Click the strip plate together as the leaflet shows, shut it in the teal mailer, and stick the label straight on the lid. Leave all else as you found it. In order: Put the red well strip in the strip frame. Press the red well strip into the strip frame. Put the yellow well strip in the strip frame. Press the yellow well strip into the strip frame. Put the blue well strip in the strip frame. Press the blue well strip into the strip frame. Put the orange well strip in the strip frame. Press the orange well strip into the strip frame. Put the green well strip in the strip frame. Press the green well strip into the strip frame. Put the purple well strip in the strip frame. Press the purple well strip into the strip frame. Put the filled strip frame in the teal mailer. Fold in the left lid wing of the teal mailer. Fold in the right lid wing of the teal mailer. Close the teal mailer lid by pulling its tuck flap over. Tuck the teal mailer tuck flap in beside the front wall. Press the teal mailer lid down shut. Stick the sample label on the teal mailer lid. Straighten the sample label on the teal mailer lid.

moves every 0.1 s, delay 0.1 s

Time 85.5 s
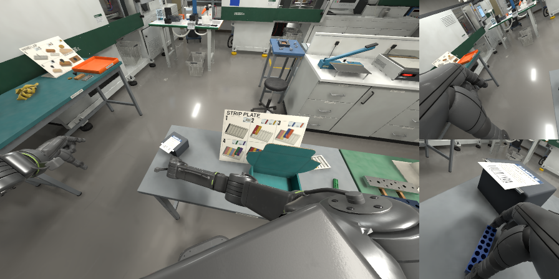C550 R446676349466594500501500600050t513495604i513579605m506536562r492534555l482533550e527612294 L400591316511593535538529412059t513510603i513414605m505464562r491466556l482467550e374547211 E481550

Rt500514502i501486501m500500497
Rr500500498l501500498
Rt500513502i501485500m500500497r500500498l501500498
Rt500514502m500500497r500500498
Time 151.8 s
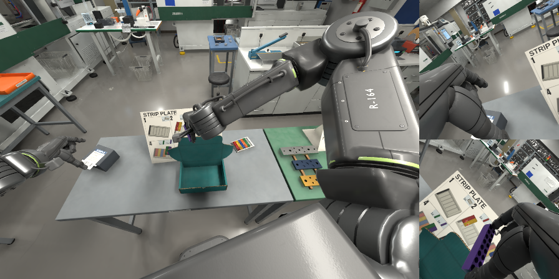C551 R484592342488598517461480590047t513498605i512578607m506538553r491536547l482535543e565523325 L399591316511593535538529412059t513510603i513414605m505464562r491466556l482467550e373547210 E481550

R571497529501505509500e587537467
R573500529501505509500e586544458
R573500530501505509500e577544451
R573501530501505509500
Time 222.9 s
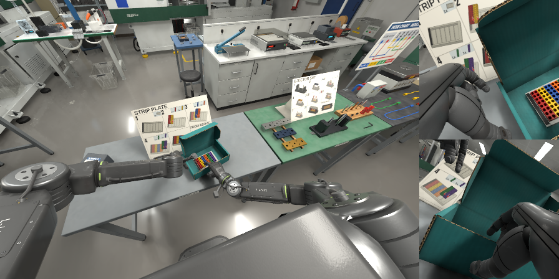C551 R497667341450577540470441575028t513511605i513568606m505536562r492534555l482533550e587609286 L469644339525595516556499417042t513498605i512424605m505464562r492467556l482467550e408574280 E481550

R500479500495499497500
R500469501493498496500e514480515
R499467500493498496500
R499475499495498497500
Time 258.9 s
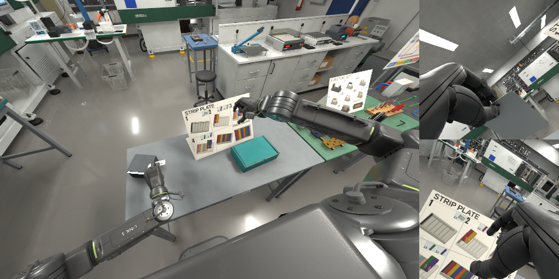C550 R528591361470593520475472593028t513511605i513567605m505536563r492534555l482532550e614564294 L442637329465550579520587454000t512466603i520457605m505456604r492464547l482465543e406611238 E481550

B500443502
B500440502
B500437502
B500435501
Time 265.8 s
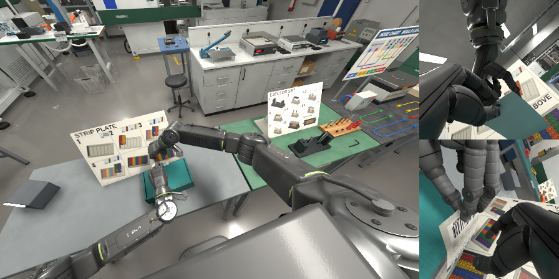C551 R441639344488595529408500461017t513518604i513561605m505536562r492534556l482533550e536590319 L446637329466550580520587454000t513466604i520458605m506456605r492464547l482465543e409613237 E481550

L501517497t501493498m499504498e512509491
L502522494e515512486
R501499499 L504523489e517514483
L507522484e518514480
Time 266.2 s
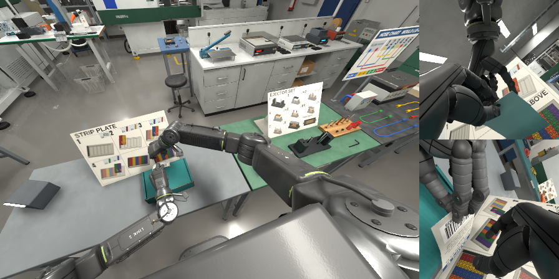C551 R441639344488595529408500461017t513518604i513561605m505536562r492534556l482533550e536590319 L446641329466550580520587454000t513466604i520458605m505456605r492464547l482465543e412616235 E481550

R501504498 L508522482e518513478
R501510497 L508522482e520512479
R501518495 L507523483e521511480
R501523494 L506525485e521510482
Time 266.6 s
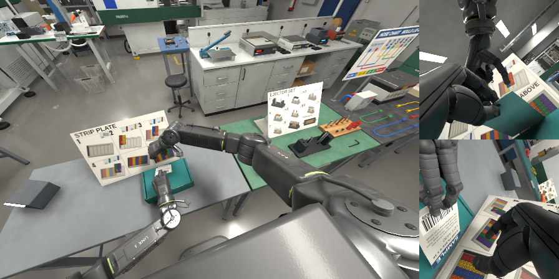C551 R441640344488595529408500461017t513518604i513561605m505536562r492534556l482533550e536591319 L448648325466550580520587454000t513466604i520458605m505456605r492464547l482465543e417620228 E481550

R502526493 L506525487e522510484
R502527493 L505524489e521509487
R502525493 L504520492e519507490
R502521494 L503516494e515505493
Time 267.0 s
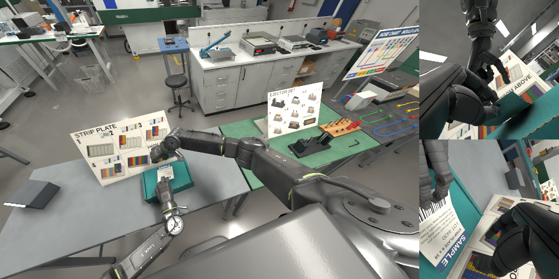C551 R441648342488595529408500461017t513518604i513561605m505536562r492534556l482533550e536594317 L450656321466550580520587454000t513466604i520458605m505456605r492464547l482465543e424623223 E481550

R501514496 L502510496
hold
hold
hold
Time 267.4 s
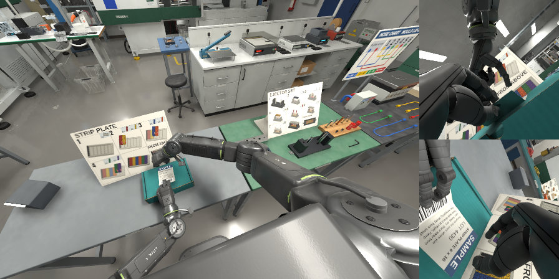C550 R441653341488595529408500461017t513518604i513561605m505536562r492534556l482533550e535596315 L451660319466550580520587454000t513466604i520458605m505456605r492464547l482465543e427624221 E481550

hold
L502499500500497499500
L503498500501495497500e513504499
L504499501501495497500
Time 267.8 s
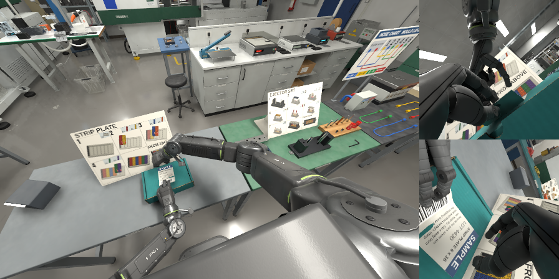C551 R441654341488595529408500461017t513518604i513561605m505536562r492534556l482533550e535596315 L451660319466550580520587454000t513466604i520458605m505456605r492464547l482465543e428624221 E481550

L504500500502495497500e518505497
L503500500
hold
hold
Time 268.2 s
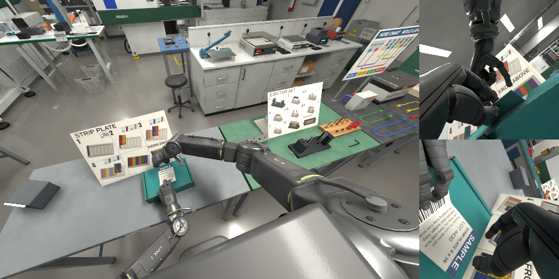C551 R441654341488595529408500461017t513518604i513561605m505536562r492534556l482533550e535596315 L451660320464550579525587457000t512466604i520458605m505456605r492464547l482465543e432625220 E481550

hold
hold
R503508496500499500500
R504517492
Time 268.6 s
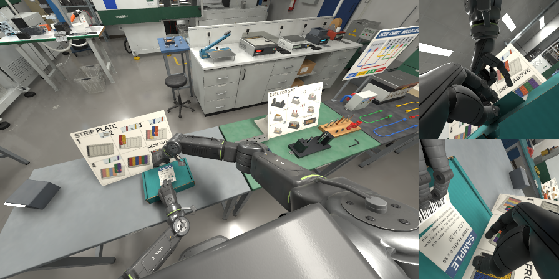C551 R441654341488595529408500461017t513518604i513561605m505536562r492534556l482533550e535596315 L452660320463550579526587457000t512466604i520458605m505456605r492464547l482465543e433625220 E481550

R505523491
R504524492
R504522494e497505495
R503519496
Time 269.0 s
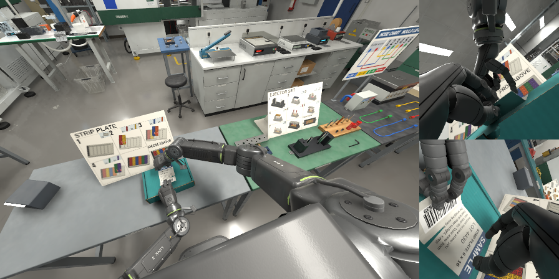C551 R442659339488595528408500460017t513518604i513561605m505536562r492534556l482533550e535598313 L452660320463550578526587457000t512466604i520458605m505456605r492464547l482465543e433625220 E481550

R502513497
Rt501501500
R502512499499500499500t502506500i501496500m500500499r500500499l500500499 Lt501492497m500505497
Rt502509499i501492499m500500497r500500497l500500498
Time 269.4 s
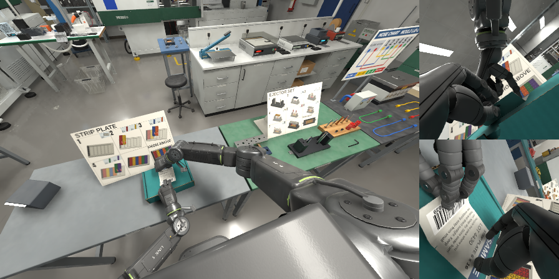C550 R442662339487595529408499461018t511518604i512560604m505536562r492534556l482533550e534599313 L451660321463550579526587457000t512467604i520458605m505456605r492464547l482465543e433625221 E481550

Ri502492499
Rm500500497l501500498
Rm500500497r500500498l501500498 Lt501494498i499503499m499503498
Lt500498500i500501500m500501500
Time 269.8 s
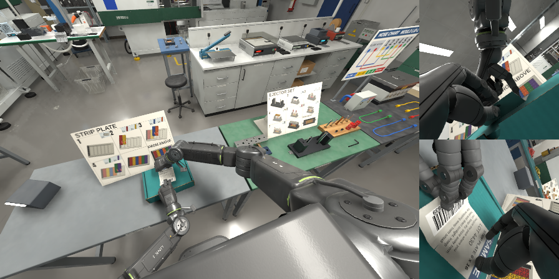C550 R441662339487595529408499461015t510520604i512559604m505536559r492534553l482533548e534599313 L451660321463550579526587457000t512467604i520458605m506457605r492464547l482465543e433626222 E481550

L501498500t500501500i500499500m500499500
Rm500500497r500500498l500500498 Lt500501500i500499500m500499500
Ri501494500r500500498 L500497500t500502500i500498500m500498500
Rt503505500r500500498l500500498 L500497500t500502500i500497500m500497500
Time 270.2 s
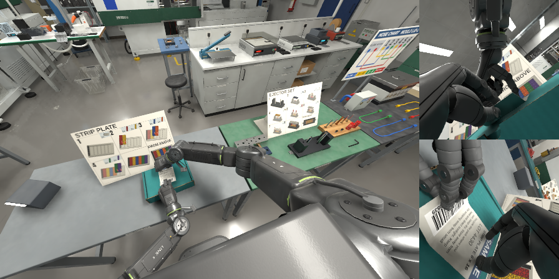C550 R441662339487595529408499461014t510521604i512559604m505536557r492534551l483533546e534599313 L451660321463550579526587457000t512469605i520457605m505456605r492464547l482465543e433625221 E481550

Ri501495500m500501499r500501498l500501499 Lt501505499i500492500m500493500r500501501l500501501
Rt503502500i501497500m500501500r500501499 L502498497t501508499i500490500m500491500l500500502
Rt503500500m500500501r500501500 L504498493t501508499r500500504l500501503
Ri501498500m500500503r500500502l500500501 L507498487t501506499r500501503l501502503
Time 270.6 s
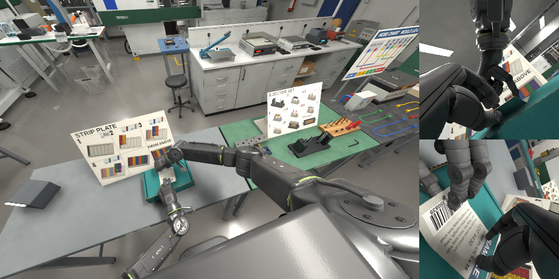C550 R441662339486595528408498461013t510522604i512559604m505537554r492534549l482534545e534599313 L451659321463550579526587457013t512475605i520451605m505449605r492465548l482465544e433625221 E481550

Rt503499501i501499501l500499502 L509498482r500501506l501502504e505501483
Rt503499501i501500501m500500503r500500503l500499502 L512497477i500499500e509501476
Rl500500502 L515496472t500501499r500500504l500500503e510500472
Rm500500502 L518492465t500500499e513499463
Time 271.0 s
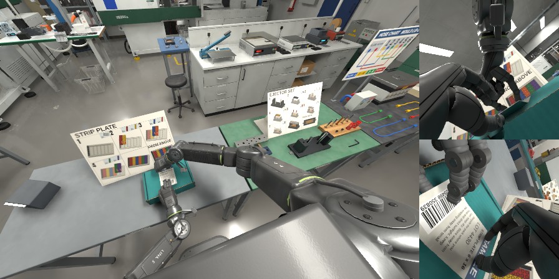C550 R442661338487595528408499461012t511522603i513556604m505537557r492534551l482533546e534599313 L453659317463549579525587458022t513480604i520446605m505446605r492466553l482467548e434626218 E481550

R502512501 L519488458t500498500e511496457
R504510497i500502501 L518485455t499496501e513493452
R506509491t502497501m500500501r500500501l500499501 L517484454e513491452
R509508484 L512487465e510492463
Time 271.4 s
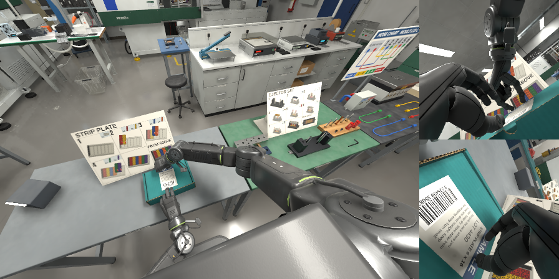C550 R442662339487595529408499461011t511523603i512557604m505537559r492534552l482534547e534599314 L458656306463550578526586457021t513479604i520446605m505445605r492466555l482467550e437625207 E481550

R511508479t502496501i500502501m500500502
R510508481
Rr500500501
hold
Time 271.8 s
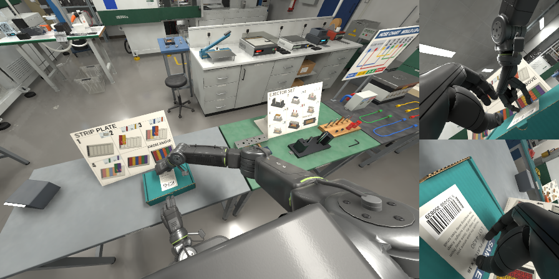C550 R444661334487595529408499461014t510521604i512558604m505537560r492534553l482533548e539600313 L462652296463550578526586457018t512476605i520446605m505445605r492466555l482467550e440623197 E481550

Ri501501501l501500501
hold
hold
R502497498
R502489497
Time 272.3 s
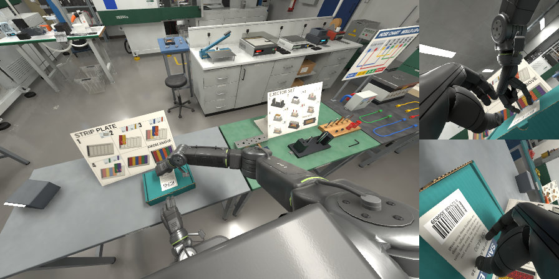C550 R444662333487595528408499461015t510520604i512559605m505537561r492534554l483533549e539600313 L462652296463550578526587457018t512476605i520446605m505445605r492466555l482467550e440623196 E481550

R505492494500501499500
R508498491500503499500t501499500i500501500m500500502r500499501l500500501
R509508491t500499500
R507512493
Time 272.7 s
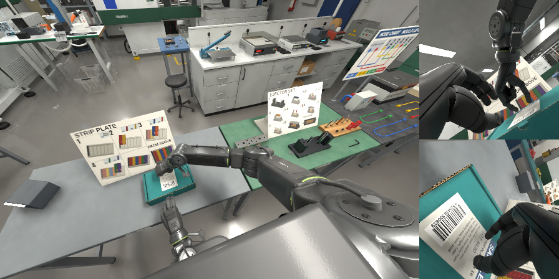C550 R446660331488595528408500462016t512519604i513560606m505537561r492534554l483533549e542600313 L462652296463550578526587457018t512476605i520446605m505445605r492466555l482467550e440623196 E481550

R504510496500501500500
hold
R500499500500500500500 L500500500
hold
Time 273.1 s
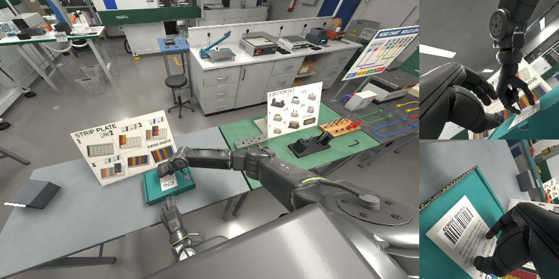C550 R447662330488595529407499463017t511519604i512561605m506537563r492533555l482533550e543601312 L462652296463550579526587457018t512476605i520446605m505445605r492466555l482467550e440623197 E481550

Rt502499501
Ri501499500
Rt502499501
R500502499t501498500
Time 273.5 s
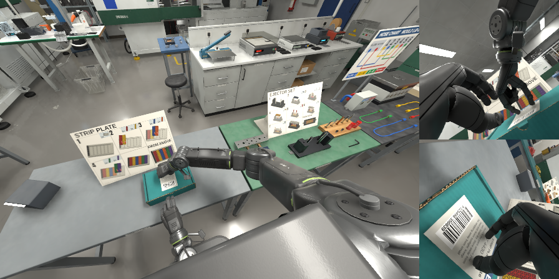C550 R447661330488595528407500463017t513519605i513560605m505537563r492533555l482533550e543601312 L462652296463550578526587457018t512476605i520446605m505445605r492466555l482467550e440623196 E481550

R501507499t501498500
R502509498
R503506499i499501500
R503501497500500499500
R505494492
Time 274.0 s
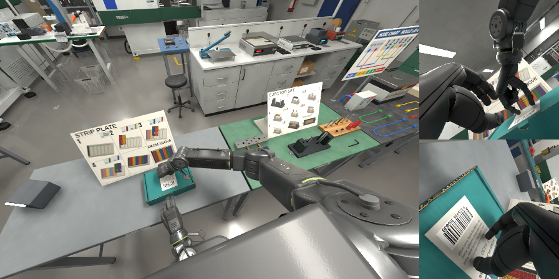C550 R447662331488595529407499463017t511518604i512560605m505537563r492533555l482533550e542602312 L462652296463550579526587457018t512476605i520446605m505445605r492466555l482467550e440623197 E481550

R506491486t504498501
R508495481i501500501
R508502480t500501500i501500500
R506511485
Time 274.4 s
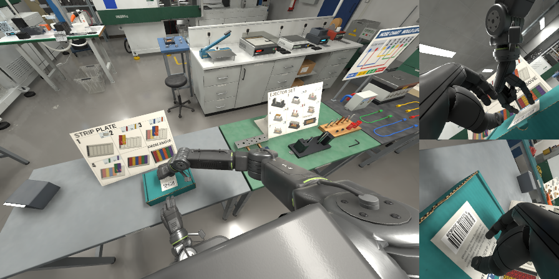C551 R449660327489595529407500463019t514517605i512561605m506537563r492533555l482533550e545602311 L462652296463550578526587457018t512476605i520446605m505445605r492466555l482467550e440623196 E481550

R503513491
R501506496t499500500
R502499496t500501500
R504493491
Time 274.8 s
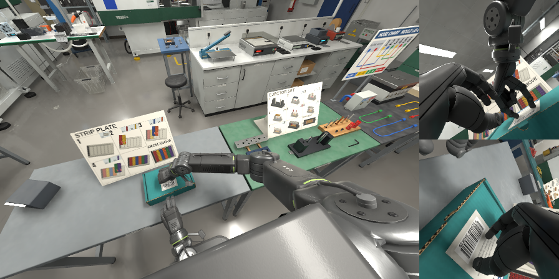C550 R449662324489595529407500463019t511517605i512560605m505537563r492533555l482533550e546603311 L462652296463550579526587457018t512476605i520446605m505445605r492466555l482467550e440623197 E481550

R506490484500500500500t502502500i500500501
R507495480t501501500
R508504480
R506512487
